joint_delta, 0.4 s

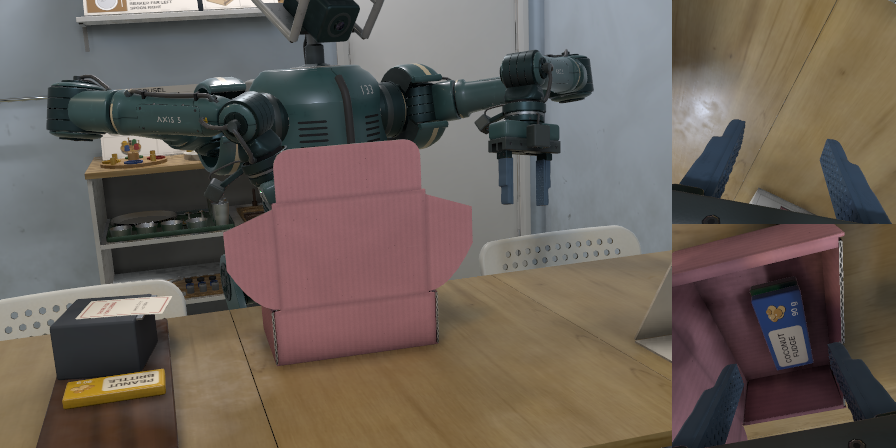R joints 114 62 -113 106 111 -70 -36, 458 -247 131, 9 32 -94, -96 27 0, 67. L joints 100 44 -90 105 94 -81 60, 482 138 159, 19 -17 -97, 6 98 -16, 60. Torso joints 263. Base. Camera 1428 -696 398, -87 45 -21, 47 88 -6

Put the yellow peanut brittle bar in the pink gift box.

R525607510500462382423500 B500500500
